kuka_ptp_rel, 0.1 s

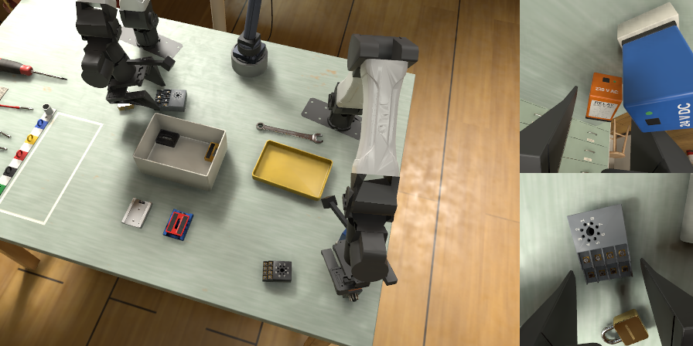R joints 21 -6 136 51 74 87, 228 -141 32, -10 26 -96, 91 41 1, 75. L joints -23 21 99 40 96 15, 427 461 36, 28 22 -93, -63 78 0, 64. Camera 745 414 904, -43 -22 -87, -47 89 1

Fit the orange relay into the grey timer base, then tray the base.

R: PTP_REL {A1 0.01, A2 0.68, A3 0.70, A4 -1.48, A5 0.00, A6 0.14}
L: PTP_REL {A1 0.00, A2 0.59, A3 0.47, A4 -1.09, A5 0.00, A6 -0.01}
